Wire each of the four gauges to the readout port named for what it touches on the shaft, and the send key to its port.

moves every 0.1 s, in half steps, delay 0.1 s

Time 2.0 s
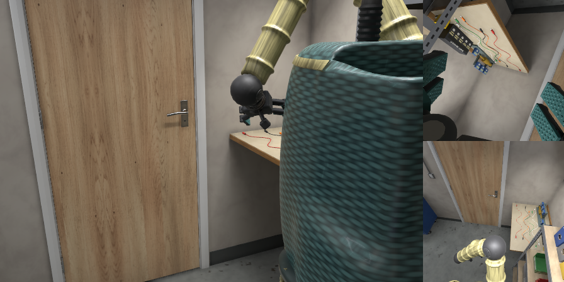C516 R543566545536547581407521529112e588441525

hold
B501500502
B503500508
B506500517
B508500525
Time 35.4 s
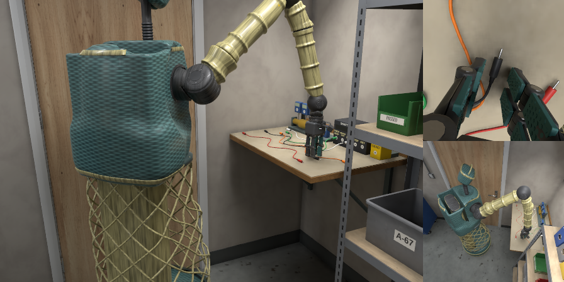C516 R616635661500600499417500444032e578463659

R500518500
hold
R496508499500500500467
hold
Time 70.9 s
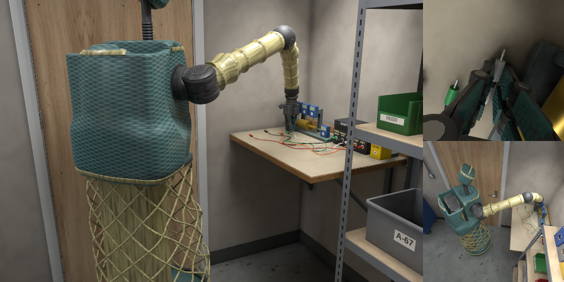C516 R614638789500600500588500547010e583508698

R476434468500526500500e494432470
R482432450500548500500
R498450434500560500500
R513474425499564502500
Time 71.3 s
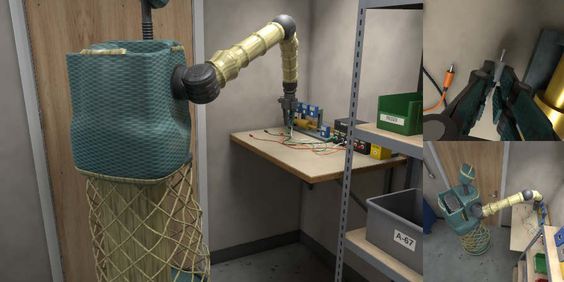C516 R610626782500600501596499530010e581494692

R522490422497566501500
R528496420497566501500
R526498419498566499500
R526498419500566500500
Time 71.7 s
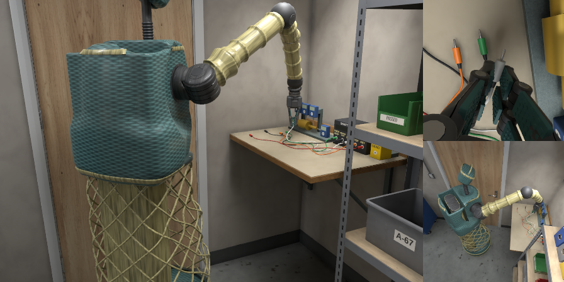C516 R614623765500600500598500481010e579483685

R528498420500566500500
R531500420497564501500
R532502421497564501500
R532506425498564499500
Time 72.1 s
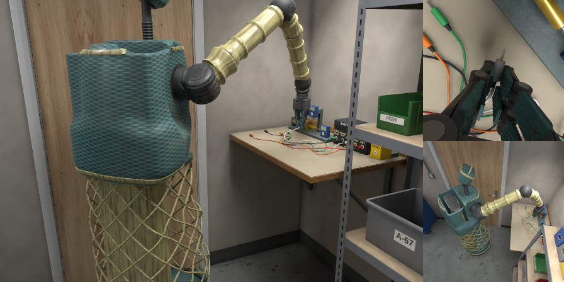C516 R621623748500600500577500436010e577476680

R540518438498558499500e508504491
R547532454498546499500
R542536480500526500500
R529530500
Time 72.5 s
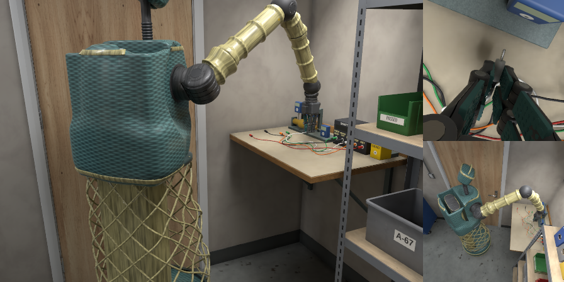C516 R630627734500600500543500410010e579476678

R514514504
hold
R497496501
hold
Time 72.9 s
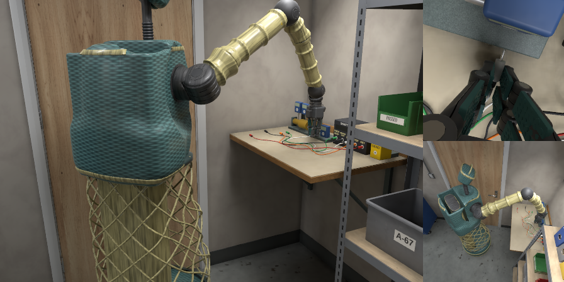C516 R634631734500600500540500408010e582481679

hold
R510500507500502500500
R520500513
R520500513
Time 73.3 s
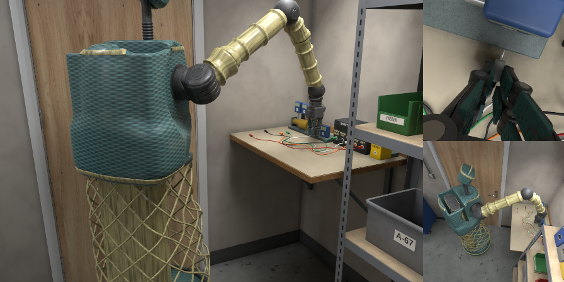C516 R635631735500600500539500408010e582481679

R515500510
R515498507
R511498505
hold
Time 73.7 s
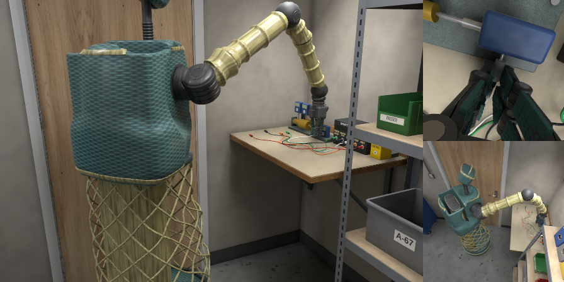C516 R639631737500600500539500408010e583484680

R503500502
hold
hold
R505500503499500497500
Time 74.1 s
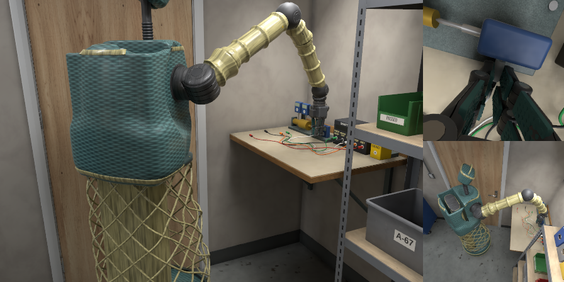C516 R640631737500600500539500408010e584484680

R511500505
R516500508
R517500506502500497500
R519500508
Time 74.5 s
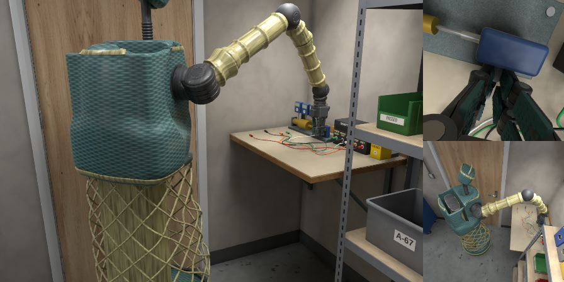C516 R641631738500600500539500408010e584485680

R519500508
R515498507
hold
hold
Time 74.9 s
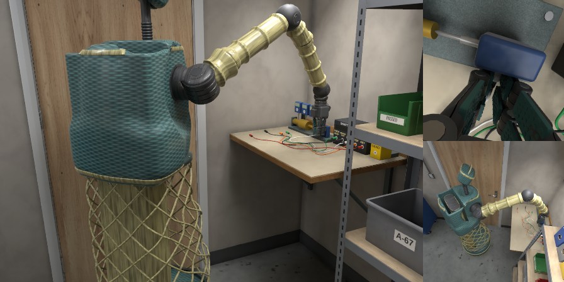C516 R642631739500600500539500408010e585486680

R506500502502500497500
R498500499501500498518
R497500498
hold
hold
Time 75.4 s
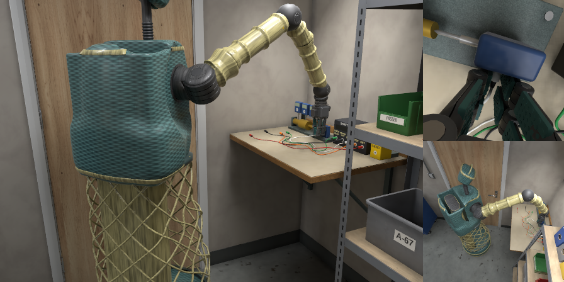C516 R642631738500600500539500408014e584486680

R494492501500500500500
R486474503
R473456504500496500500
R455454518500476500500
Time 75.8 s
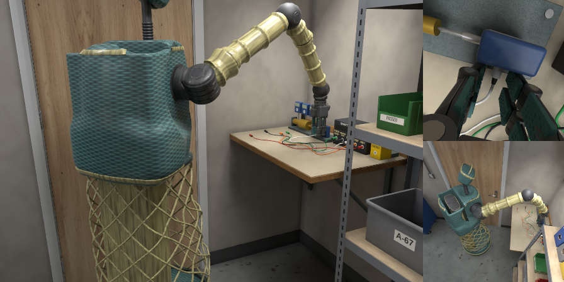C516 R641629738500600500539500408028e583484680

R439464532500454500540
R435482541500440500540
R438494543499436502540
R440498545499434502525
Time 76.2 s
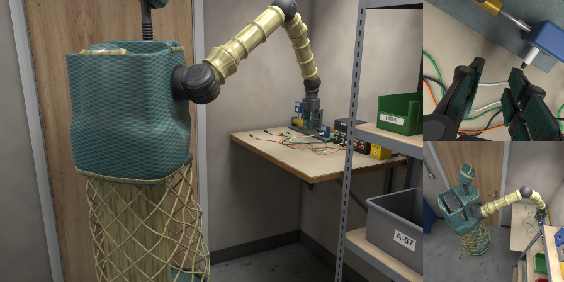C516 R631622743501600501560500420035e579477679

R439498546500434500500
R437498545500434500500e503506502
R437500545500434500500
R440502545502434501500
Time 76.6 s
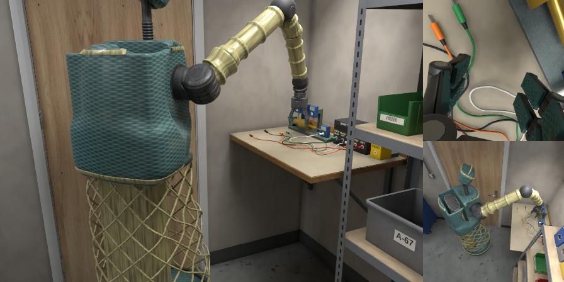C516 R616621754501600500594499465069e578477680

R440506545501436503500
R442518541499440502500
R450530537500446500500
R468536524502466501500
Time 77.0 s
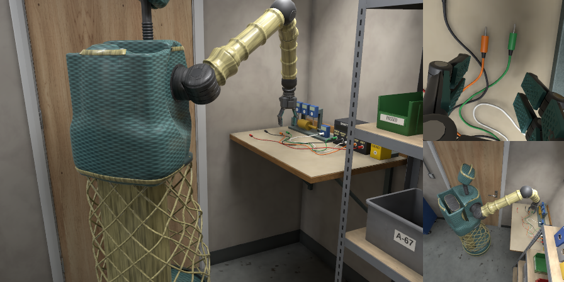C516 R603623764500600499599500513069e578480683

R487534508502488501500
R497522501
hold
hold
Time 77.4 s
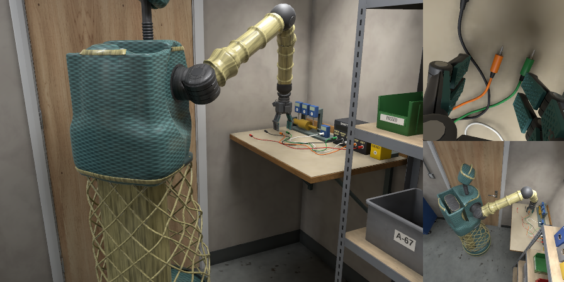C516 R599630767500600500596500528069e579485687

hold
R498504499500504500463
R498510499500508500500
R497512501
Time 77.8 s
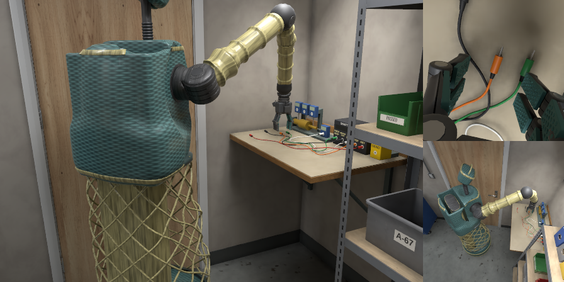C516 R598630767500600500596500527069e579485687

R496512499
R497518498
R499524497
R500524500
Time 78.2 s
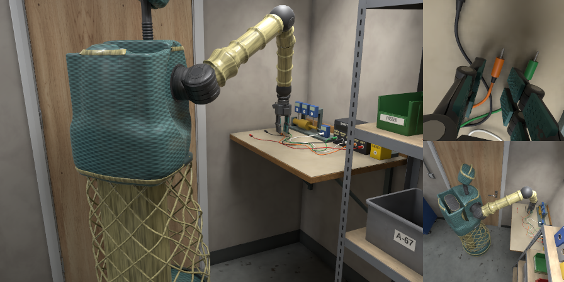C516 R598634767500600500597500524032e579487689

R499516502
R499508502
R500508500500500500467
hold
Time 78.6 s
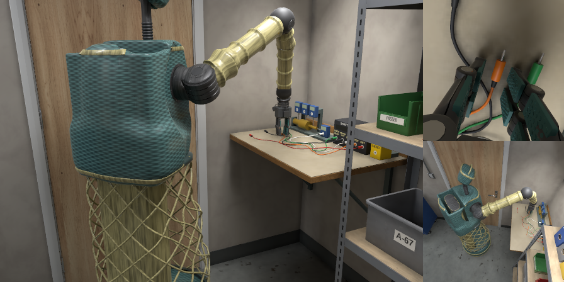C516 R598637767500600500597500524033e579489690

hold
hold
hold
hold
R502482501501502498500
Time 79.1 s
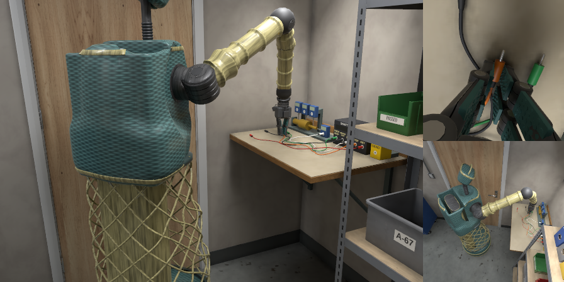C516 R598637767499600500597501525011e580489690

R502456501501506498500
R500440500500526500500e484460485
R501436498498548499500e475456491
R508438495498560499500e467454495
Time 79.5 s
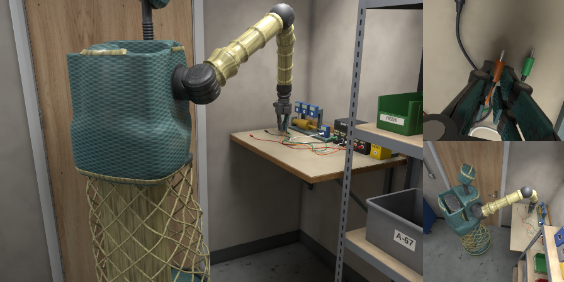C516 R598631767500600501598500520011e577483687

R512444493500564500500
R519450489500564500500
R525452483500562500500
R533460479500562500500
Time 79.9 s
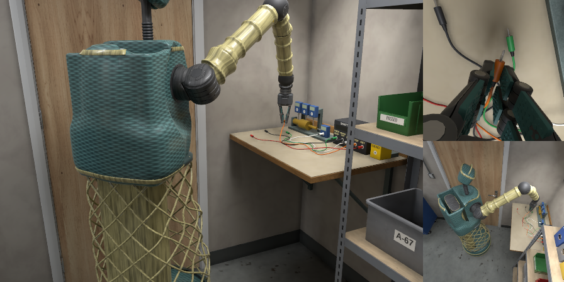C516 R601617765500600501595500469011e570474686

R539468477498564499500
R544476476498564499500
R547480478500562500500
R551484483500558500500
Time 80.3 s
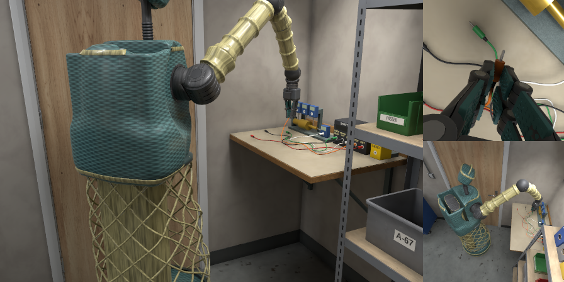C516 R609610760500600500570500428011e566469686

R555488488498552499500
R548496500498532499500
R535502508
R518502505500502500500
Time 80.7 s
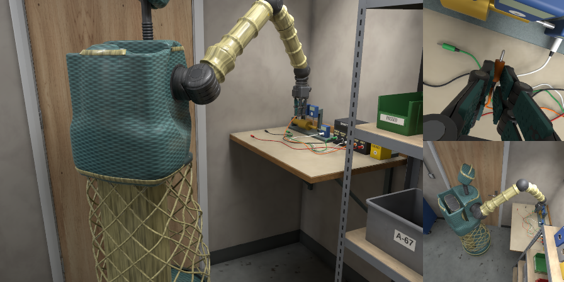C516 R621608758500600500540500408011e565470688

hold
R498498499501500498500
hold
R497498501
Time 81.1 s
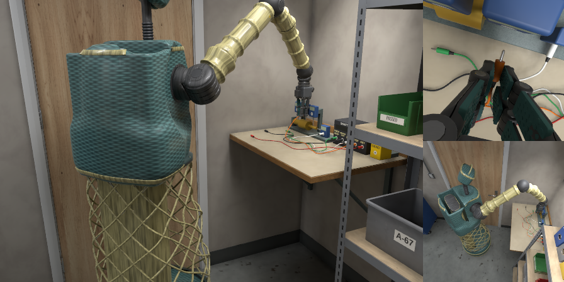C516 R623608758500600500539500408011e567471688

R501500503
R512498508
R523498515e519518500
R523498515e519518500
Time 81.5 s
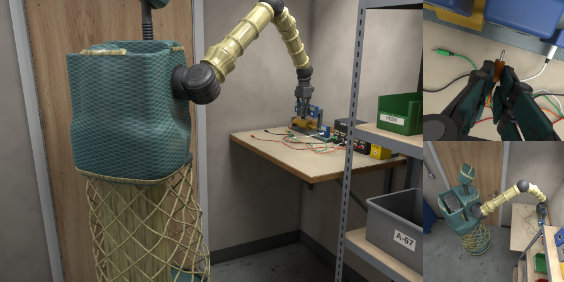C516 R624608759500600500539500408011e567472688

R519500508e511512502
R514498504
R511498505
R507498504
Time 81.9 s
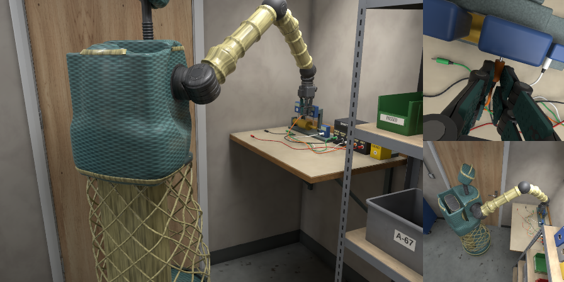C516 R629608761500600500539500408011e570475689

hold
hold
R507500504
R513500506
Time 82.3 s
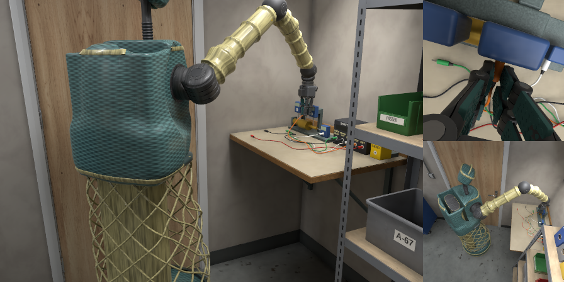C516 R629608762500600500539500408011e570476689

R516500508501500498500
R519500508502500497500
R521500509
R521500509
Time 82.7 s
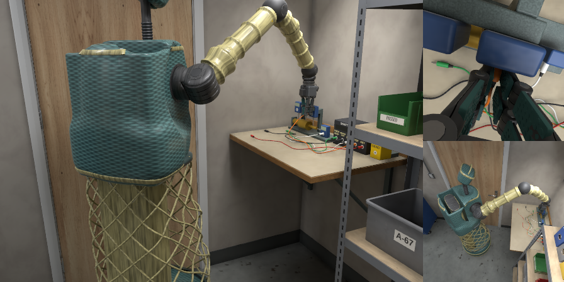C516 R631608763500600500539500408011e571477689

R516500508502500494500
hold
R516500508503500495500
hold
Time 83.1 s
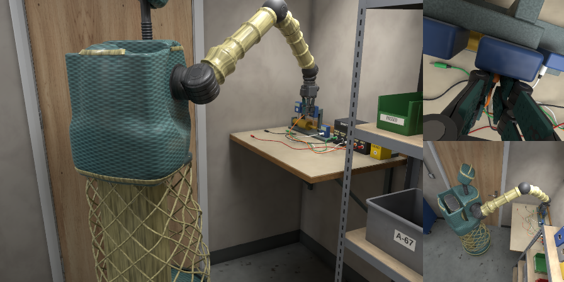C516 R632608763500600499539499408011e571478690

R515500507
R505500503502500497500
R496498499500500500517
hold
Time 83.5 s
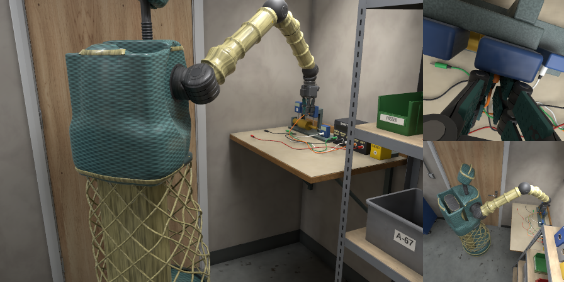C516 R632608763500600500539500408011e571478689

R496500499
R496498499
R493496500
R483484504
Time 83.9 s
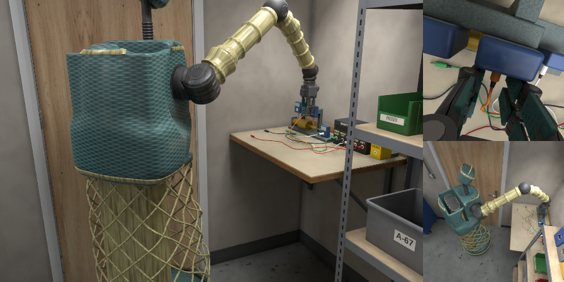C516 R632608763500600500539500408028e571477689

R471474508500496500500
R464482519500478500500
R463502528500456500540
R467518529500444500540
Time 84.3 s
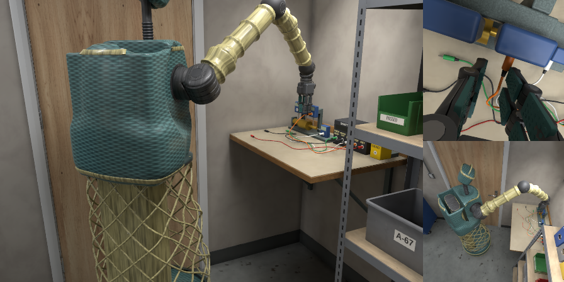C516 R628604764500600500542500409028e568474689

R474522526500438500540
R475522524500436500524
R475522524500436500500
R475526527502436501500
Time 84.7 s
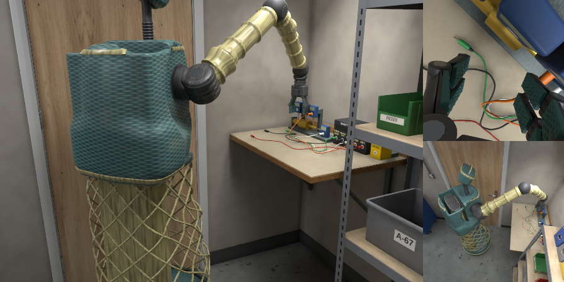C516 R621608770500600500576500435070e571477689

R479528525502438501500
R481528521502438501500
R480530520500436500500e528534497
R482534517500436500500e528536497
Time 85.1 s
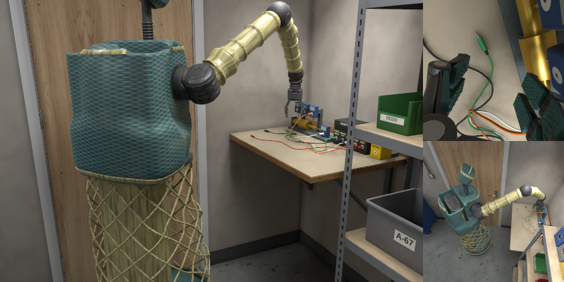C516 R615615776500600500599500484070e576483689

R486538515500438500500e525536497
R488540511502438501500e525538497
R490542508502442501500e524538499
R493540503500464500500
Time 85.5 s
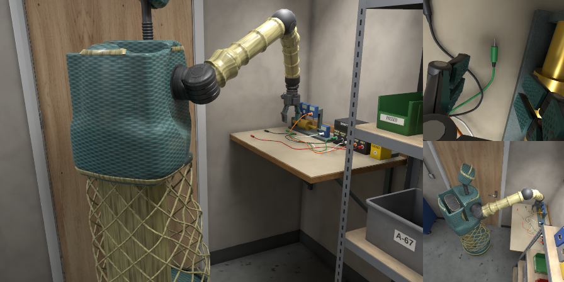C516 R612623780500600500595500532070e581492689

R497536501500486500500
R497520501
hold
hold
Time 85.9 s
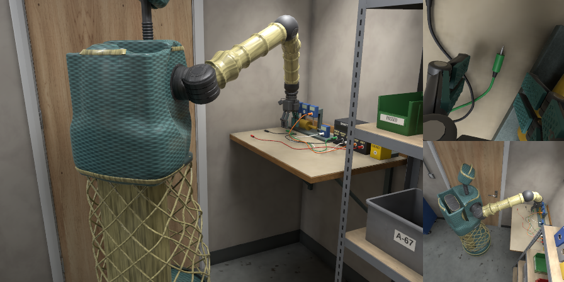C516 R611630780500600500588500548070e584497690

hold
R501504503500498500460
R501510503500496500460
R501512503500496500460
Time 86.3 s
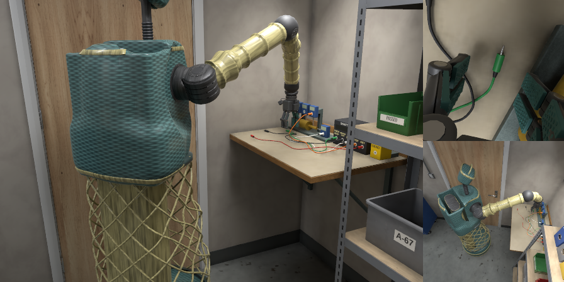C516 R612630780500600500588500548068e584497691

R501510503500498500475
R499516502
R498524499
R500524500
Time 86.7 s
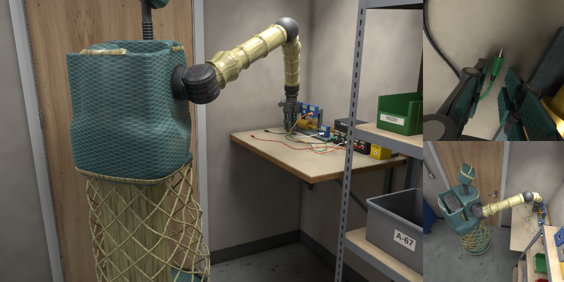C516 R612634781500600500587500550025e584500692

R500518500
hold
R498500499
R498500499500500500475
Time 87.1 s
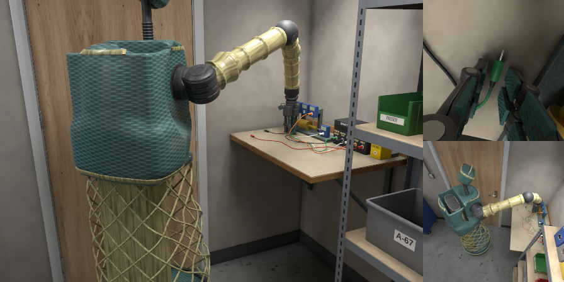C516 R612638781500600500587500550025e584502693

hold
hold
hold
hold
hold
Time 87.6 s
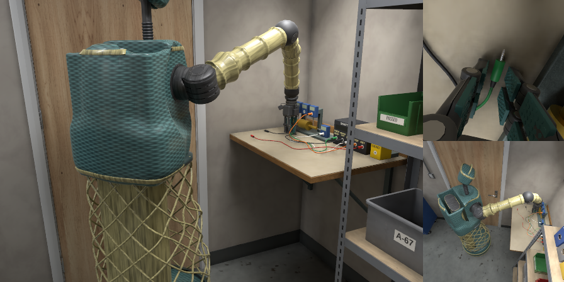C516 R612638781500600500587500550020e585502693

hold
hold
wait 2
R496478499
R494456498500506500500
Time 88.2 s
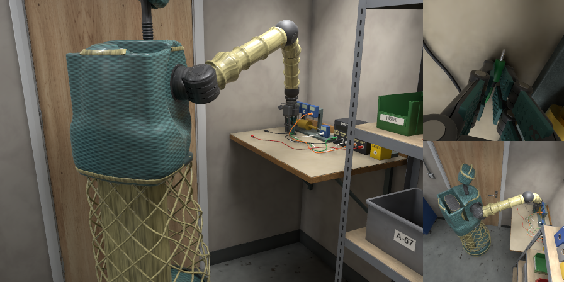C516 R612637780500600500587500550010e585502693

R492448497500528500500
R492454497500550500500
R496460499500560500500
R497466498498562499500
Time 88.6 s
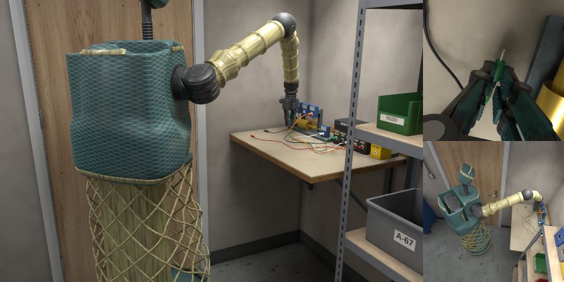C516 R611628780500600501595500532010e581494692

R495466497498564499500e471466508
R493464496500564500500e472466506
R494462494500564500500e467464507
R495464492498564499500
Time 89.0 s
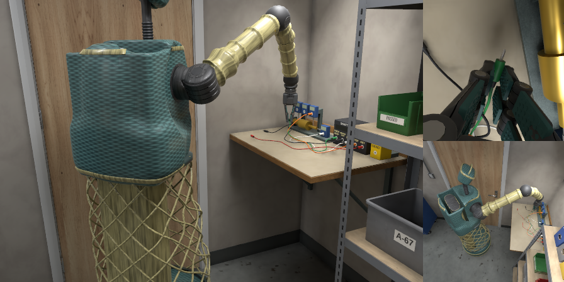C516 R610621779500600501599500484010e575486693

R497466491498562499500
R496468488500562500500
R496468483500564500500
R499470480500564500500
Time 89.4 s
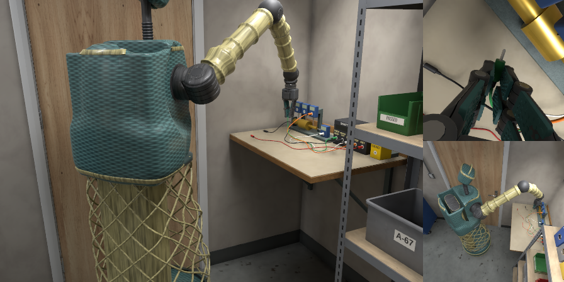C516 R609613777500600500576500435010e567479695

R511474483500562500500
R521478490498556499500
R530490498498536499500
R531498508500514500500
